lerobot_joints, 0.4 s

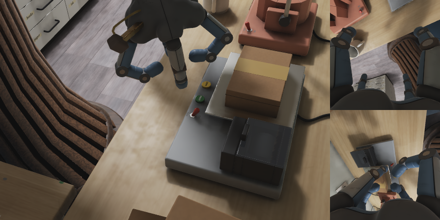R joints -71 34 119 118 -22 -87 -160, 488 -403 198, 20 -10 -97, -20 97 -14, 15, tips 0 0 179, 34 0 132, 0 35 132, -34 0 132. L joints 38 33 -93 107 34 -102 154, 497 -5 226, 0 0 -100, 0 -100 0, 195, tips 0 110 179, 110 0 179, 0 -110 179, -110 0 179. Torso joints 654. Camera 490 -921 660, -4 69 -72, 100 2 -4
{"right_j1.pos": -70.6, "right_j2.pos": 33.9, "right_j3.pos": 119.3, "right_j4.pos": 117.9, "right_j5.pos": -22.4, "right_j6.pos": -87.1, "right_j7.pos": -160.3, "right_grip.pos": 8, "right_thumb_x.pos": 0.0, "right_thumb_y.pos": 0.0, "right_thumb_z.pos": 178.7, "right_index_x.pos": 34.1, "right_index_y.pos": 0.0, "right_index_z.pos": 132.1, "right_middle_x.pos": 0.2, "right_middle_y.pos": 34.5, "right_middle_z.pos": 132.3, "right_ring_x.pos": -34.1, "right_ring_y.pos": 0.1, "right_ring_z.pos": 132.0, "left_j1.pos": 37.6, "left_j2.pos": 32.8, "left_j3.pos": -93.2, "left_j4.pos": 106.9, "left_j5.pos": 33.6, "left_j6.pos": -102.5, "left_j7.pos": 154.4, "left_grip.pos": 100, "left_thumb_x.pos": 0.0, "left_thumb_y.pos": 109.8, "left_thumb_z.pos": 178.8, "left_index_x.pos": 109.8, "left_index_y.pos": 0.0, "left_index_z.pos": 178.8, "left_middle_x.pos": 0.0, "left_middle_y.pos": -109.8, "left_middle_z.pos": 178.8, "left_ring_x.pos": -109.8, "left_ring_y.pos": 0.0, "left_ring_z.pos": 178.8, "t1.pos": 654.4}

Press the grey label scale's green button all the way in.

{"right_j1.pos": -84.3, "right_j2.pos": 38.7, "right_j3.pos": 129.1, "right_j4.pos": 113.8, "right_j5.pos": -18.6, "right_j6.pos": -69.4, "right_j7.pos": -162.8, "right_grip.pos": 8, "right_thumb_x.pos": 0.0, "right_thumb_y.pos": -0.4, "right_thumb_z.pos": 178.2, "right_index_x.pos": 34.0, "right_index_y.pos": 0.1, "right_index_z.pos": 132.2, "right_middle_x.pos": 0.1, "right_middle_y.pos": 34.5, "right_middle_z.pos": 132.3, "right_ring_x.pos": -34.2, "right_ring_y.pos": 0.1, "right_ring_z.pos": 132.0, "left_j1.pos": 37.7, "left_j2.pos": 32.8, "left_j3.pos": -93.3, "left_j4.pos": 106.9, "left_j5.pos": 33.6, "left_j6.pos": -102.4, "left_j7.pos": 154.4, "left_grip.pos": 100, "left_thumb_x.pos": 0.0, "left_thumb_y.pos": 109.8, "left_thumb_z.pos": 178.8, "left_index_x.pos": 109.8, "left_index_y.pos": 0.0, "left_index_z.pos": 178.8, "left_middle_x.pos": 0.0, "left_middle_y.pos": -109.8, "left_middle_z.pos": 178.8, "left_ring_x.pos": -109.8, "left_ring_y.pos": 0.0, "left_ring_z.pos": 178.8, "t1.pos": 654.4}
